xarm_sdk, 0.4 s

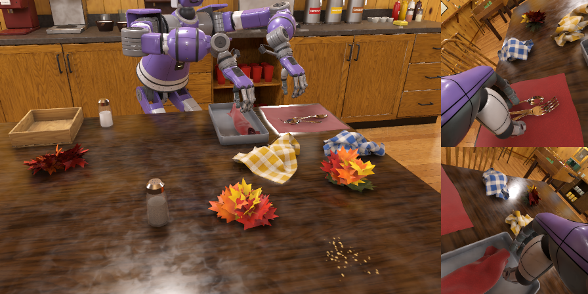R 641 -125 858, 1 0 -100, 100 5 1, 30, tips 15 24 125, 21 70 125, 4 70 126, -13 70 122. L 641 123 858, 1 0 -100, -100 5 -1, 31, tips 15 -24 124, 21 -70 125, 4 -70 125, -13 -71 122. Base. Camera 1490 -896 1258, -70 56 -44, 62 78 0
right.set_servo_cartesian([641.1, -125.1, 857.8, 179.5, 0.0, 93.0])
right.set_gripper_position(270)
right.move_thumb(15.2, 24.1, 124.5)
right.move_index(21.1, 69.7, 125.4)
right.move_middle(4.0, 69.5, 125.7)
right.move_ring(-12.6, 70.4, 121.8)
left.set_servo_cartesian([640.8, 123.2, 857.6, -179.7, 0.0, -93.0])
left.set_gripper_position(274)
left.move_thumb(14.9, -24.0, 124.2)
left.move_index(20.7, -69.7, 125.3)
left.move_middle(4.3, -70.1, 125.2)
left.move_ring(-12.7, -70.5, 121.6)
base.move(0.0, 0.0, 0.0)

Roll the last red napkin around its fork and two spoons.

right.set_servo_cartesian([641.2, -125.1, 857.7, 179.6, 0.0, 93.0])
right.set_gripper_position(273)
right.move_thumb(15.3, 23.8, 124.6)
right.move_index(21.1, 70.1, 125.9)
right.move_middle(4.0, 69.4, 125.7)
right.move_ring(-12.6, 71.2, 121.8)
left.set_servo_cartesian([640.9, 123.3, 857.4, -179.7, 0.0, -93.0])
left.set_gripper_position(276)
left.move_thumb(14.7, -23.7, 124.2)
left.move_index(20.7, -69.8, 125.2)
left.move_middle(4.3, -70.3, 125.3)
left.move_ring(-12.7, -71.0, 121.6)
base.move(15.2, 64.3, -4.1)
